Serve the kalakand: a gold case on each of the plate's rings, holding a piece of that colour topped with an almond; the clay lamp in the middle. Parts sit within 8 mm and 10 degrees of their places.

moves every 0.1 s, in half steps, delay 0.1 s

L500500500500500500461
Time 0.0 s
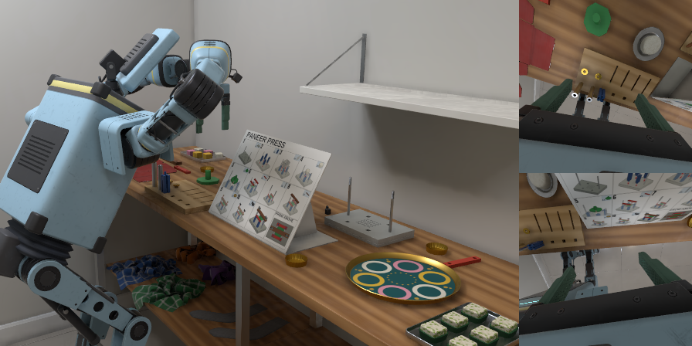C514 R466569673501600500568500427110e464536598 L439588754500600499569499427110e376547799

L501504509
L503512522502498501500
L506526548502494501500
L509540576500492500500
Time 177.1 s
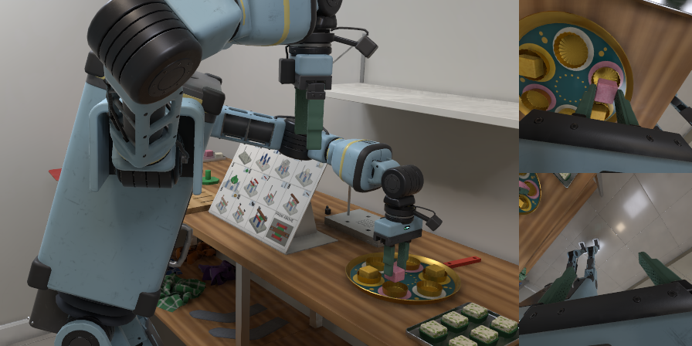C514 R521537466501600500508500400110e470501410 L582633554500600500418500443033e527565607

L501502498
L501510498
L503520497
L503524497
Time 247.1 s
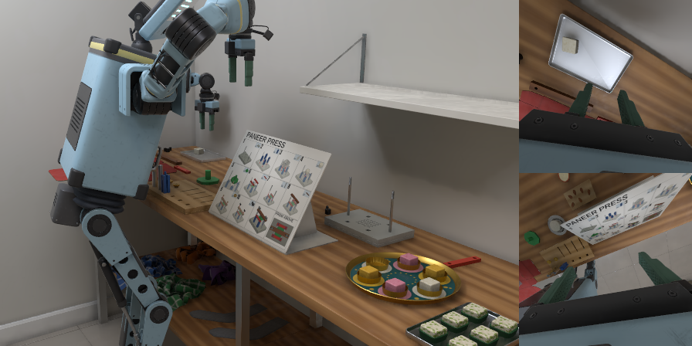C514 R487537678501600500542500409110e458501608 L438617890500600500576500436045e366551865

L457562587e498510499
L460564578e504510499
L467562563
L476552541
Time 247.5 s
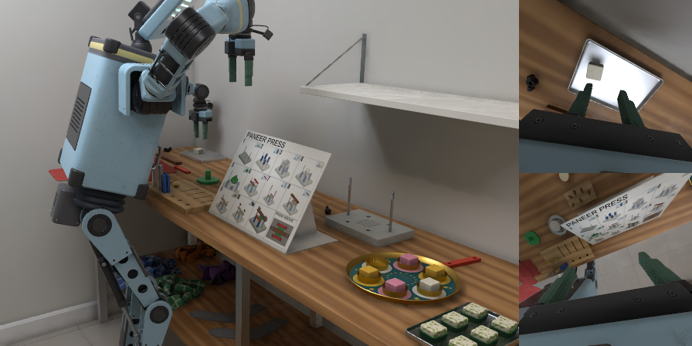C514 R487538678501600500542500409110e459501608 L430629904500600500576500435045e367554864

L489534520
L496518507
hold
hold
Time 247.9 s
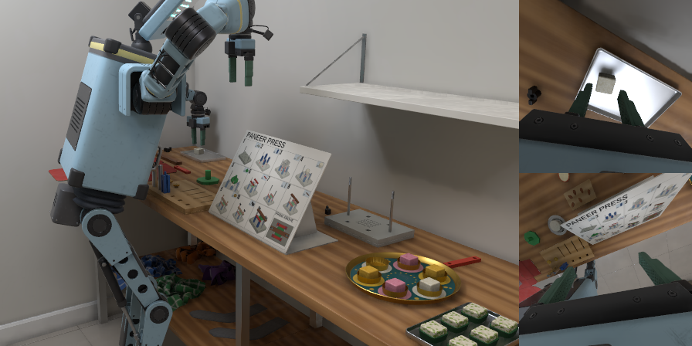C514 R487537678501600500542500409110e458501608 L429634907500600500576500435045e368556864

L501510503500502500500
L503522503
L503530503
L502530501
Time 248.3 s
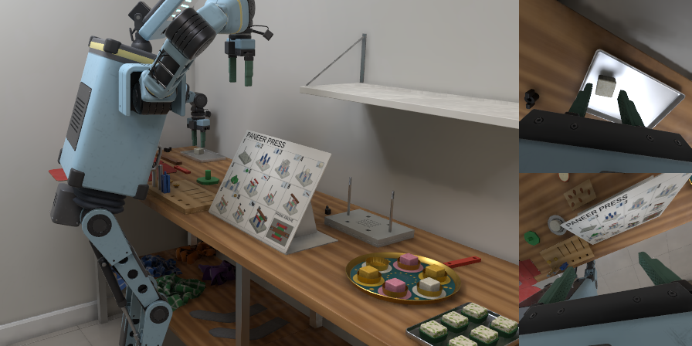C514 R487537678501600500542500409110e458501608 L429638908500600500575500434045e370558864

L500522500
L500514500
L500508500
L500506500500500500497
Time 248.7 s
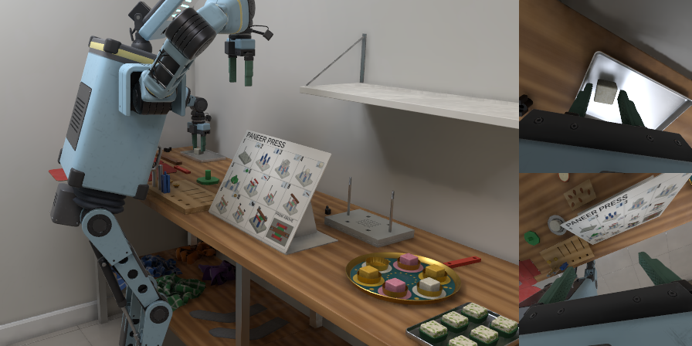C514 R487537678501600500542500409110e458501608 L429641908500600500575500434045e371559864

L500504500500500500496
hold
L500500500500500500497
hold
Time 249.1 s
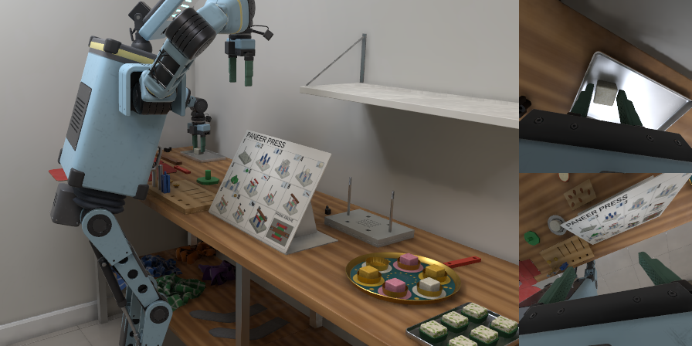C514 R487537678501600500542500409110e458501608 L429642908500600500575500434038e371560864

L500498500500500500497
hold
L500500500500500500497
hold
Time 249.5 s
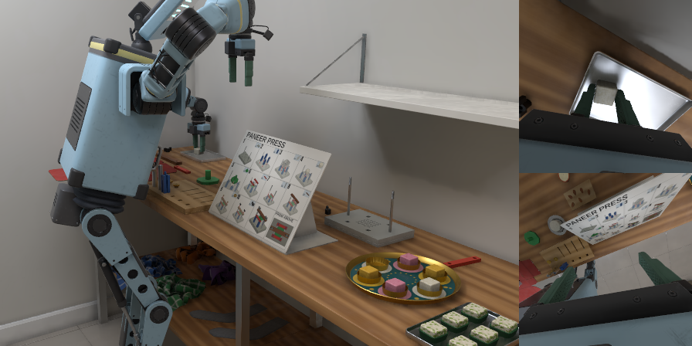C514 R487537678501600500542500409110e458501608 L429642908500600500575500434033e371560864

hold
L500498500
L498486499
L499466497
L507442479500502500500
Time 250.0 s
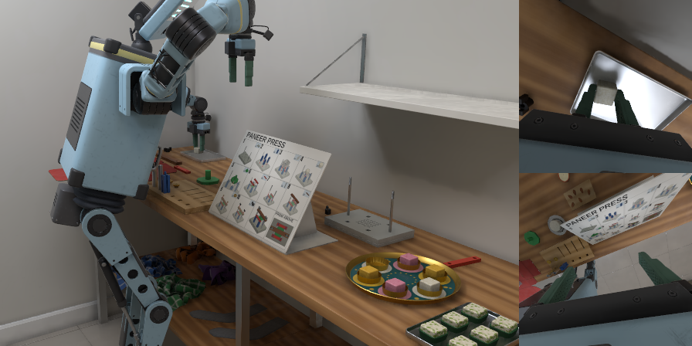C514 R487537678501600500542500409110e458501608 L429637907500600500575500434033e370558864

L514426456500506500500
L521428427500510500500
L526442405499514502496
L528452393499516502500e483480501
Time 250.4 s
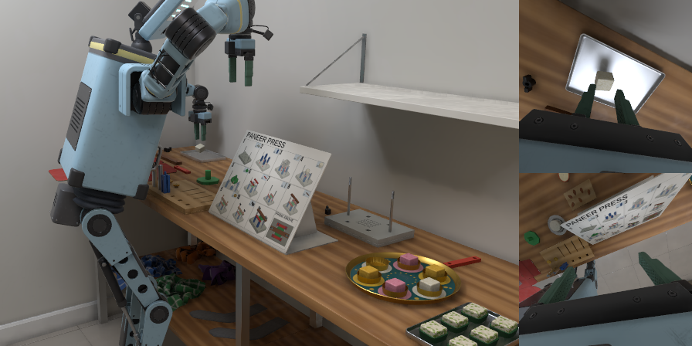C514 R487537678501600500542500409110e458501608 L434623893500600500570500429030e363553864

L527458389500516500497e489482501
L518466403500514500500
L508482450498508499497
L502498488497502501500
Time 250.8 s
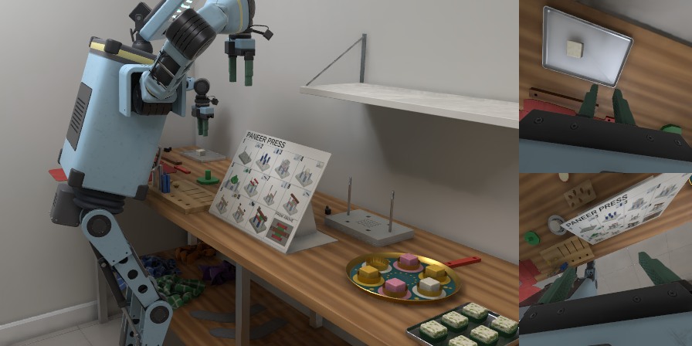C514 R487537677501600500542500409110e459501608 L438616874500600501563500423024e362551864

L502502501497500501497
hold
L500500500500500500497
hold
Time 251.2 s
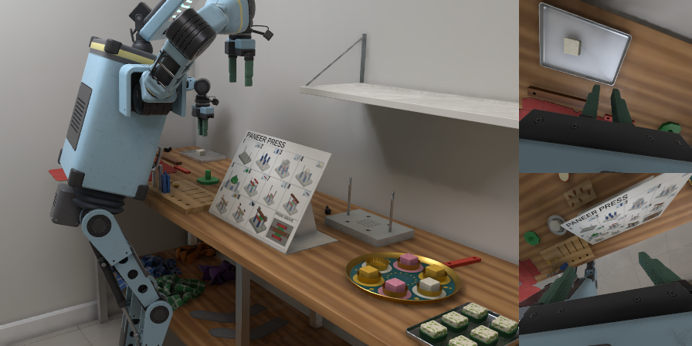C514 R487537678501600500542500409110e459501608 L438616874500600500563500423018e362551864

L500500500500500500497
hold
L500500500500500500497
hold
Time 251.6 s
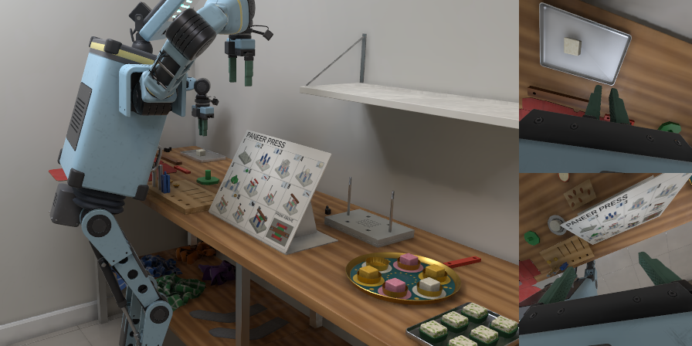C514 R487537678501600500542500409110e459501608 L438616874500600500563500423012e362551864

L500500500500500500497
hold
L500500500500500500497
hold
